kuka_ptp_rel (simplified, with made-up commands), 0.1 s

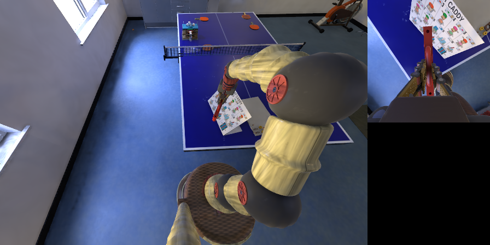R joints 8 -2 31 99 -5 43 24, 557 -92 397, 14 -9 -99, -48 -88 1, 12. Torso joints 324. Base. Head -3 60. Camera 43 187 1038, 49 -2 -87, -5 -100 0

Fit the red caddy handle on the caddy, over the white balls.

PTP_REL {A1 -2.62, A2 -0.51, A3 0.08, A4 0.53, A5 -0.17, A6 -0.18, A7 0.38}
GRIP(0.0)
